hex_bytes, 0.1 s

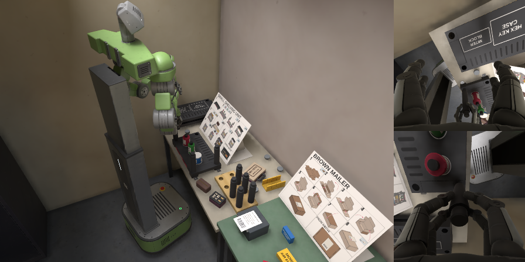R -186 1134 1493, 1 100 0, -92 1 -40, 15, tips 19 -15 146, 18 16 146, -18 17 146, -18 -16 146. L -222 1022 1771, 0 100 0, 100 0 -2, 126, tips 18 74 147, 18 -74 147, -18 -74 147, -18 74 147. Base. Camera 2022, -2 62 78, 100 3 0

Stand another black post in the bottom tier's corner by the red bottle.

7FF7FC80F800800800D4B7F97D88008008288008008248018007DC801800800800800800800000800800800800800800800800800800800800800800800
